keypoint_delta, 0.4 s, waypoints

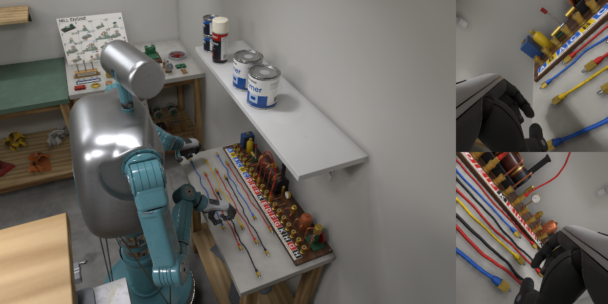R 23 1084 846, 30 94 -17, 94 -26 22, 10, tips 18 29 106, 18 64 108, 7 44 74. L -133 1084 1244, 7 96 25, -75 22 -62, 4, tips 17 -33 107, 18 -61 108, 6 -43 74. Base. Camera 1131, 2 65 76, 100 -3 0

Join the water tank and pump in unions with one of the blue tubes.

R507512528477487448468501455t500500500i500500500m500499499 L508514493441483533457493526t500501500i500500500m500500500 B500500500
